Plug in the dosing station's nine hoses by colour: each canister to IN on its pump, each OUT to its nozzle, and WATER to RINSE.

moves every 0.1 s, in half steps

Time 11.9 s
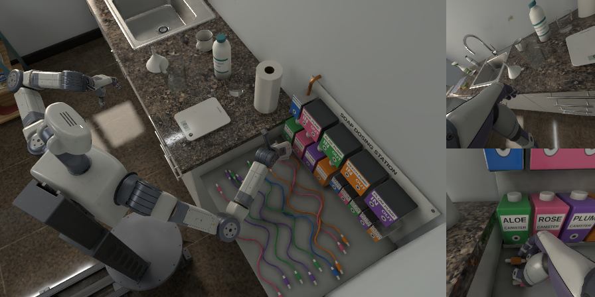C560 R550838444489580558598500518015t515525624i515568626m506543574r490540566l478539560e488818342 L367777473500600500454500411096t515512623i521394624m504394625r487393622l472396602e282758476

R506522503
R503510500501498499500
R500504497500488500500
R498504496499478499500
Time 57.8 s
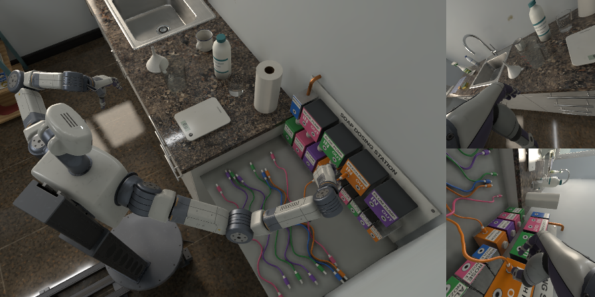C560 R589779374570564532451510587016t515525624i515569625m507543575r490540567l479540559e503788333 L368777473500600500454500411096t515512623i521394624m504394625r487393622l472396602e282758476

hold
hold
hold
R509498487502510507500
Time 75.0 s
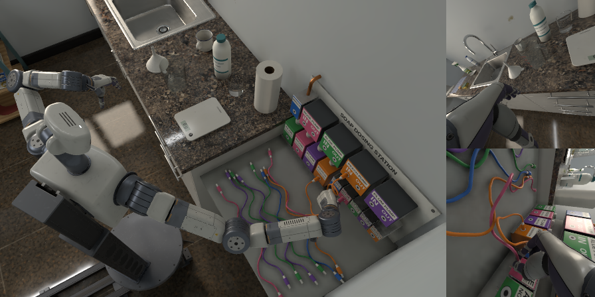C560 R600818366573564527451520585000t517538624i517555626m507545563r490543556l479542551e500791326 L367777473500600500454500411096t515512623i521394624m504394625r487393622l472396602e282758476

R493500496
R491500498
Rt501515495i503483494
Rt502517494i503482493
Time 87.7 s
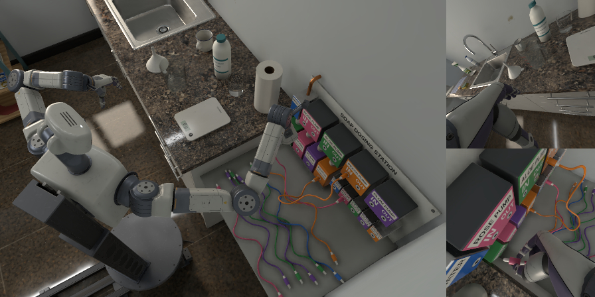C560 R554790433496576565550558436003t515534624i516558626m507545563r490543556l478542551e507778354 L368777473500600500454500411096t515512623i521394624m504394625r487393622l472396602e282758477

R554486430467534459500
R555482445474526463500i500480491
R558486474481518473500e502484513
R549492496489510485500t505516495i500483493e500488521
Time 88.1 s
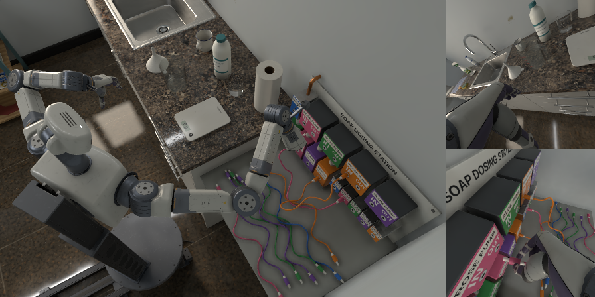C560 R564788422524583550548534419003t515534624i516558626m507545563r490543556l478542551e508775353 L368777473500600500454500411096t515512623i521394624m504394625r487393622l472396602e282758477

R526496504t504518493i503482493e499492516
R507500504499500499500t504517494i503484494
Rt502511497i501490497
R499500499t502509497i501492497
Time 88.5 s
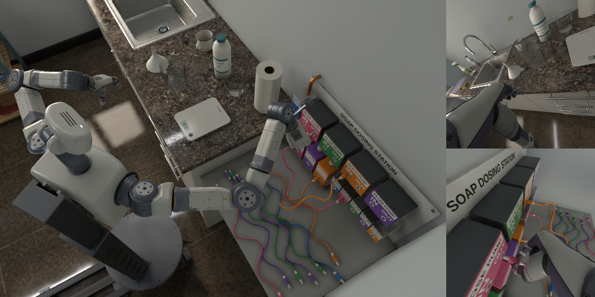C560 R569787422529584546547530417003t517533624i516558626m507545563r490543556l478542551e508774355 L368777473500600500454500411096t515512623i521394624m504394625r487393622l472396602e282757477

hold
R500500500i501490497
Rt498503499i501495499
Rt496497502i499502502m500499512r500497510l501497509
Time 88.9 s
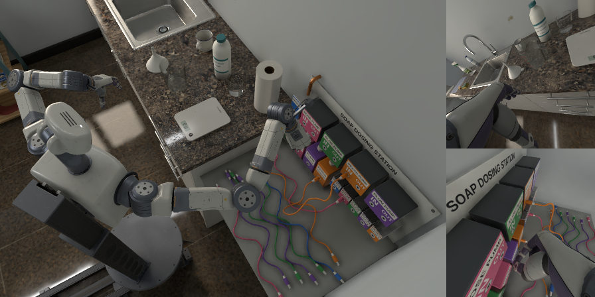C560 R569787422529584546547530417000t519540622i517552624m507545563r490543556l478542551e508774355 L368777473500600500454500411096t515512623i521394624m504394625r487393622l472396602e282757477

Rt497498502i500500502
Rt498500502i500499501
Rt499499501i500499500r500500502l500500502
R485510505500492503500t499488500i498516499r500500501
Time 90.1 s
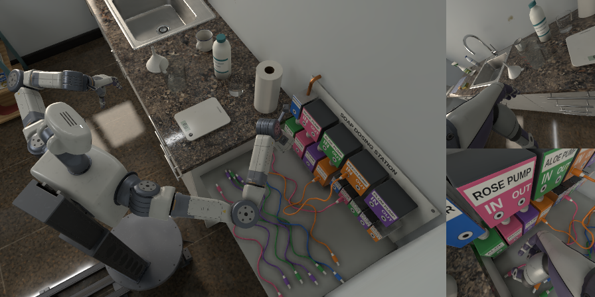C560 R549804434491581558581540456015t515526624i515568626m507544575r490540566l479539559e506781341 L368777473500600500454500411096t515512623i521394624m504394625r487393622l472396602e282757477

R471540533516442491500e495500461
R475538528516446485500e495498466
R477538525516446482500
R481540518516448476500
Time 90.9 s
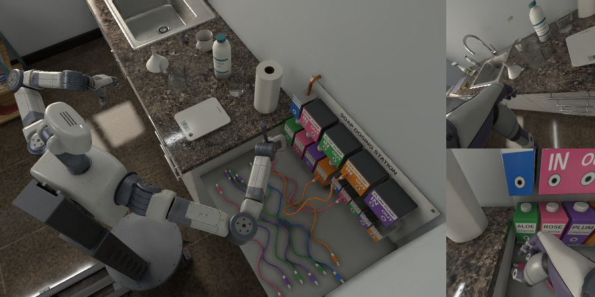C560 R539824442472579555594509534015t515526624i515568626m507544575r490540566l479539559e504781328 L368777473500600500454500411096t515512623i521394624m504394625r487393622l472396602e282757477

R508570500502486480500
R510556504
R507528504500500497500
hold
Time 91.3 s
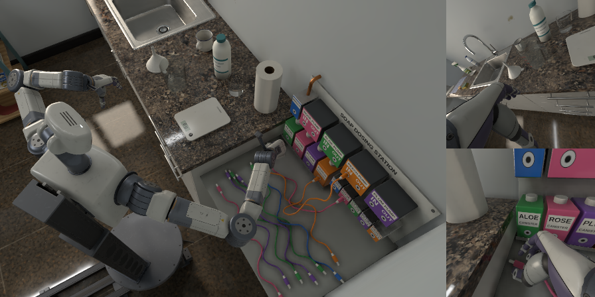C560 R540834443476581553592501540015t515526624i515568626m507544575r490540566l479539559e503784329 L368777473500600500454500411096t515512623i521394624m504394625r487393622l472396602e282757477

hold
hold
hold
R501500499
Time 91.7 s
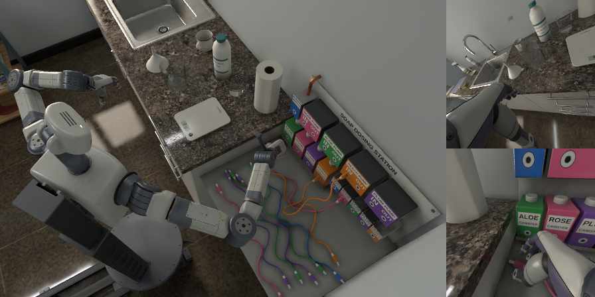C560 R540834443476581554592500540015t515526624i515568626m507544575r490540566l479539559e503784329 L368777473500600500454500411096t515512623i521394624m504394625r487393622l472396602e282757477

hold
hold
hold
R503514494509504502500
R507530490516506506500
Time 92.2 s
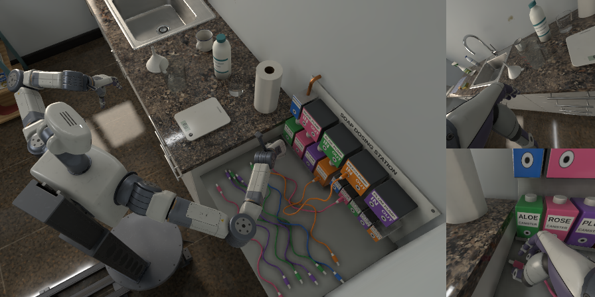C560 R541835442477580555592500539015t515526624i515568626m507544575r490540566l479539559e503784328 L368777473500600500454500411096t515512623i521394624m504394625r487393622l472396602e282757477

R509536490
R508530497506502503500
R504522501
R501514501
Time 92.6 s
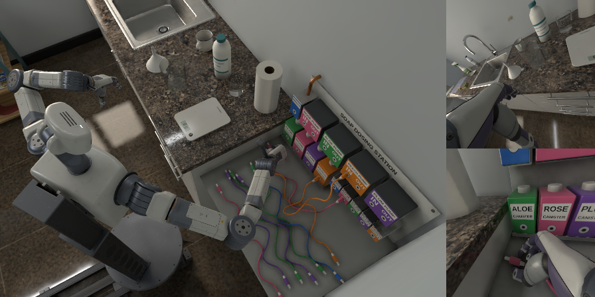C560 R542841441476576560593500537015t515526624i515568626m507544575r490540566l479539559e502787327 L368777473500600500454500411096t515512623i521394624m504394625r487393622l472396602e282757477

R500506500
hold
Rt500499500
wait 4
R500504500t499504501i500494500
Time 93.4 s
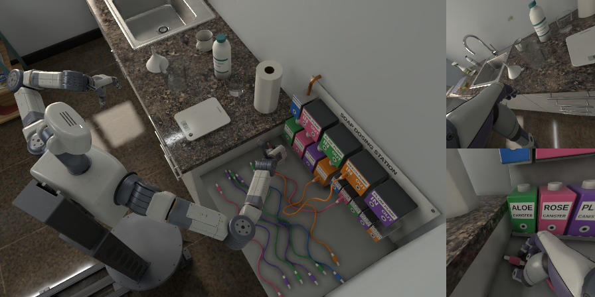C560 R542841441476576561593500537015t516526624i515568626m507544575r490540566l479539559e502787327 L368777473500600500454500411096t515512623i521394624m504394625r487393622l472396602e282757477

R499506501
Rt499504500i500494500
Rt499506500i500494500
Rt499507500i501494500
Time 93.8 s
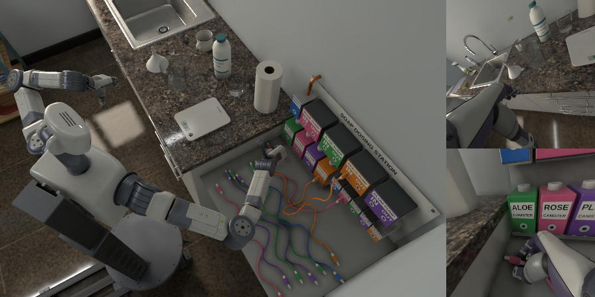C560 R542841441476576561593500537009t516529625i515562626m507544575r490540566l479539559e502787327 L368777473500600500454500411096t515512623i521394624m504394625r487393622l472396602e282757477

R501506501i501493500
Rt499503499
Rt499510497i501490497m500499499r500500499
Rt500517494i503483493m500500497r500500497l501500498
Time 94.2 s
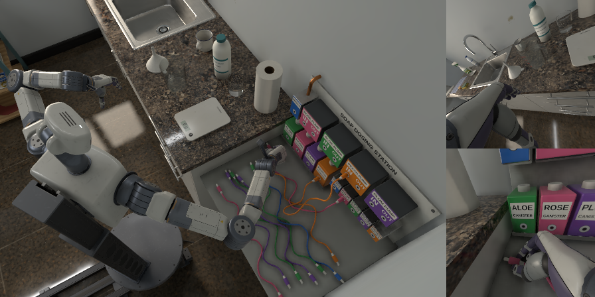C560 R542841441476576561593500537004t517532625i516559627m507544574r490540566l479539559e502787327 L368777473500600500454500411096t515512623i521394624m504394625r487393622l472396602e282757477

R500502500t501523491i504479490
R500476500499502501500m500500497r500500497l501501497
R504446501499506507500t501523492i501478491m500500497r500500497
R509428502501516523500t504516495i494485494m500500497l501500498
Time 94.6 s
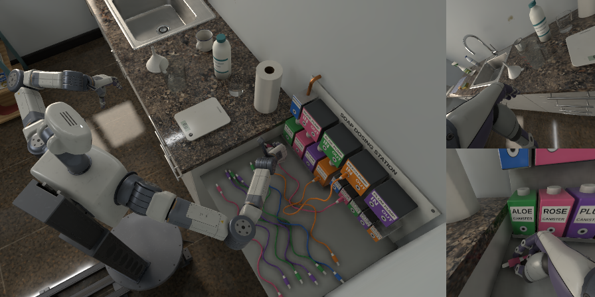C560 R542837441476576561593502535000t511535624i524556626m507544571r490540562l479540556e502785327 L368777473500600500454500411096t515512623i521394624m504394625r487393622l472396602e282757477

R509430502501526538500t505509498i493491497m500500497r500500497l500500498
R509434502498532547500t505511497i500488496m500500497l500500498
R507436504494534548500t503511497i500488496m500500497r500501497l500500498
R506434503491536546500t503513496i502486495m500500497r500501497l500501498e510488528
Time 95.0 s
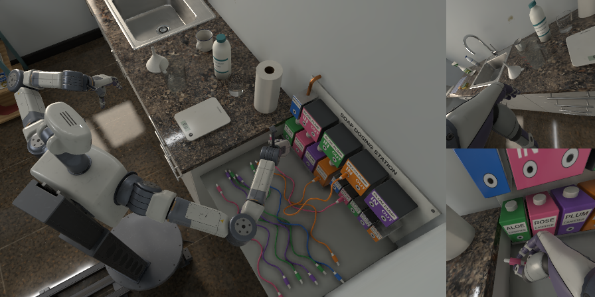C560 R544823442468567566594530515003t513533625i516558626m507544567r490540559l479540554e504782329 L368777473500600500454500411096t515512623i521394624m504394625r487393622l472396602e282757477

R501432501488538543500t503515495i503484494m500500497l500501498
R500426497484540539500t503517494i503482493m500500497r500501498
R498426496479542535500t503519493i503481492m500501498l500501499
R507424490476546527500t504521493i504479492r500501499l500501499
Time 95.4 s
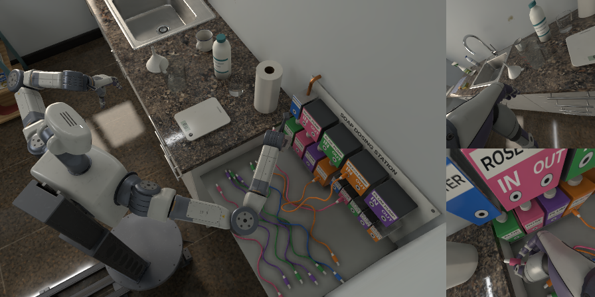C560 R544808442468565569582555486003t513533624i516558626m507544564r490542557l478541552e506780337 L368777473500600500454500411096t515512623i521394624m504394625r487393622l472396602e282757477

R512430484473548519500t504522492i504478491m500501499r500501499
R521436473471550509500
R530440463470552500500t508520493r500501499
R543450452471552487500t512520494
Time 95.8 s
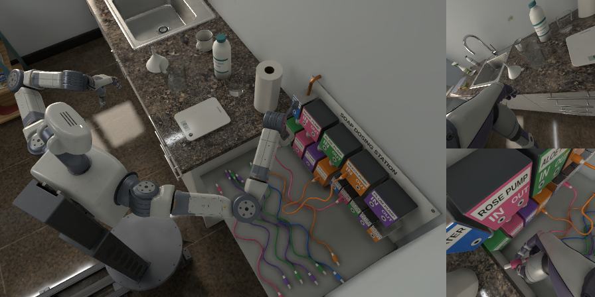C560 R547796437482574565568557454000t507535623i519556626m507545563r490542556l478542551e507777348 L368777473500600500454500411096t515512623i521394624m504394625r487393622l472396602e282757477

R552460445473550479500
R557470439479546473500t513522493i502480491
R562476440481542470500
R566486462487532475500t510520493i502483493
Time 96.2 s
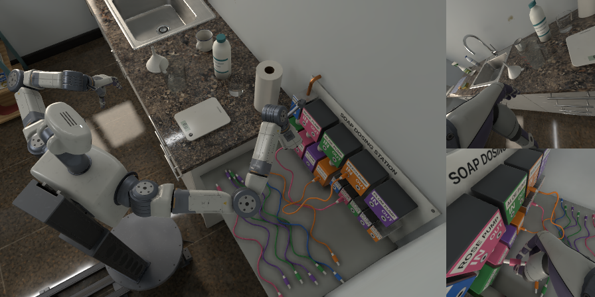C560 R560788424518584551552536422003t513533625i516557626m507545563r490543556l478542551e508773350 L368777473500600500454500411096t515512623i521394624m504394625r487393622l472396602e282758477

R563492489493520483500t506518494i503485494
R541498505497508492500t504521492i503483493
Rt502522492i503480492
Rt502520493i503481493
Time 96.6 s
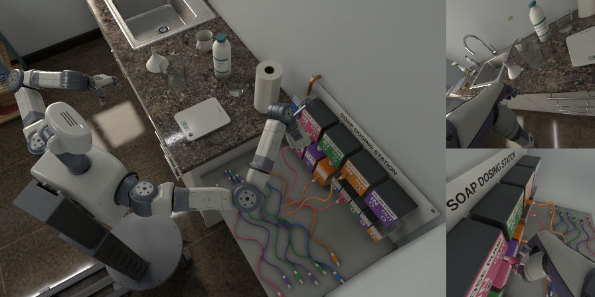C560 R569787422528584546547530417003t516533625i516558626m507545563r490543556l478542551e508773354 L368777473500600500454500411096t515512623i521394624m504394625r487393622l472396602e282758477

Rt501513496i502487496
Rt501511497i502489496
Ri501488496
hold
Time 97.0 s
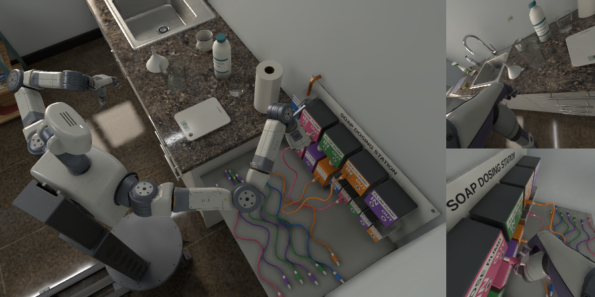C560 R569787422529584546547530417003t515533625i516559626m507545563r490543556l478542551e508773354 L368777473500600500454500411096t515512623i521394624m504394625r487393622l472396602e282758477

hold
R503498497499506501500
R505498497499508501500
R508500500499506501500
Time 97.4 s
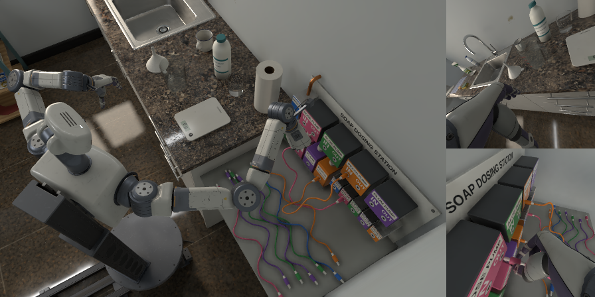C560 R570787422530584545544530415004t514533625i516558626m507545563r490543556l478542551e508772355 L368777473500600500454500411096t515512623i521394624m504394625r487393622l472396602e282758477

R510500504
R509500505
R509500505
Rt501511497
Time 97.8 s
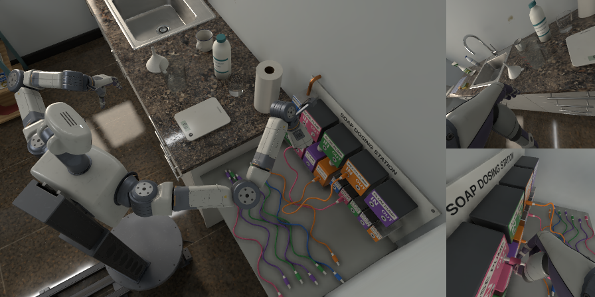C560 R572787422530585544544529415004t514533625i516558626m507545563r490543556l478542551e508772357 L368777473500600500454500411096t515512623i521394624m504394625r487393622l472396602e282758477

hold
hold
R502500504t501514496i502485495
R503498505
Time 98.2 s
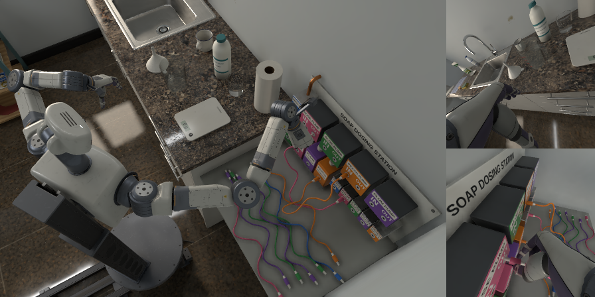C560 R572787423530585544543529415003t513533625i516558626m507545563r490543556l478542551e508772358 L368777473500600500454500411096t515512623i521394624m504394625r487393622l472396602e282758477

R503498508
R503500511t503516495i504481493
R505500512t503518494i504478491
R505500512t504521492i505475489
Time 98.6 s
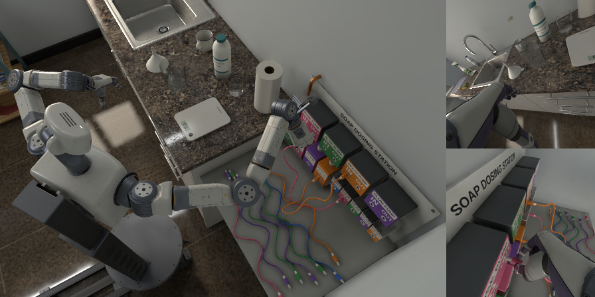C560 R573787424530584544543530415000t513541623i518550624m507545563r490543556l478542551e508772360 L368777473500600500454500411096t515512623i521394624m504394625r487393622l472396602e282758477

R505502510t503513495i501488494
Rt505515494i503486494
R504500501t503500502i500502502m499498512r500497510l501497509e502492504
hold
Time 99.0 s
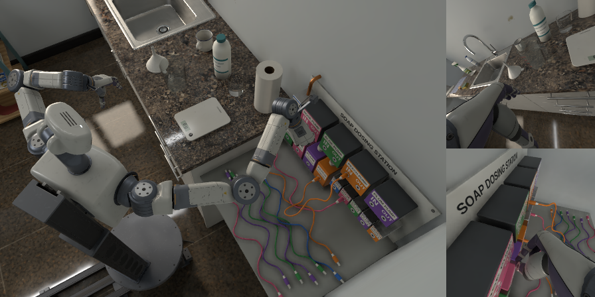C560 R574787425530585544543529415000t513541623i517550624m507544565r490542557l478541552e508771361 L368777473500600500454500411096t515512623i521394624m504394625r487393622l472396602e282757477

Rt503501501i500500501
Rt502504499i500497499l500500502
R496504502501496501500t502507498i501494498m500501500
R482518505502486504500t502500499i500501499
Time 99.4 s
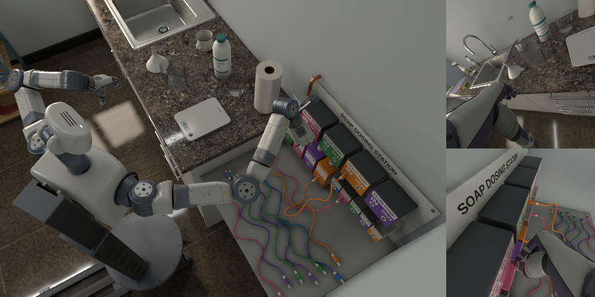C560 R574787426529585545544530415000t514540624i517551625m506543574r490540565l479539560e508771361 L368777473500600500454500411096t515512623i521394624m504394625r487393622l472396602e282757477

R465538512502474510500t502490500i499511500
R449560518505460512500t501485500i498516500
R440572525508452515500i498515500
R438580528512446513500
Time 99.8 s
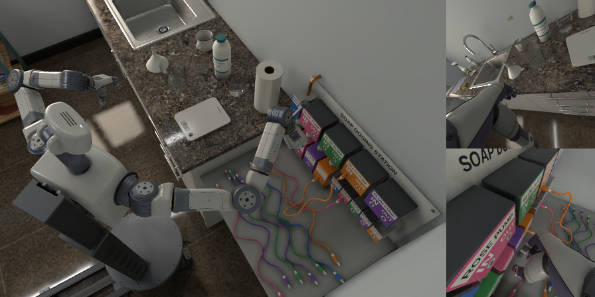C560 R564798430510585552561536429011t515528624i515565625m506544574r490540565l479539560e508776352 L368777473500600500454500411096t515512623i521394624m504394625r487393622l472396602e282758477

R439580529515444511500m500499500
R444578530516442506500
R451576531520442502500e494512447
R461568529522444496500e494504449
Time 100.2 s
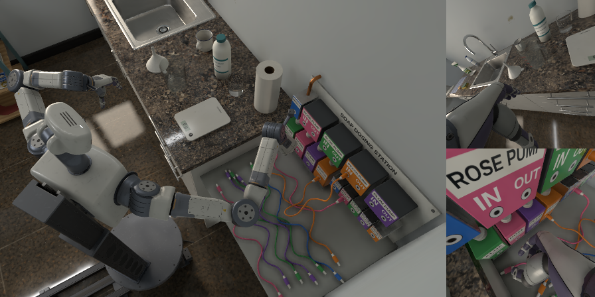C560 R551814436484578560581545463015t515526624i515568625m506543574r490540565l479539560e506781341 L368777473500600500454500411096t515512623i521394624m504394625r487393622l472396602e282757477

R469562526523448489500e493504454
R476552524524450479500
R483544522524454473500
R485532519522456466500
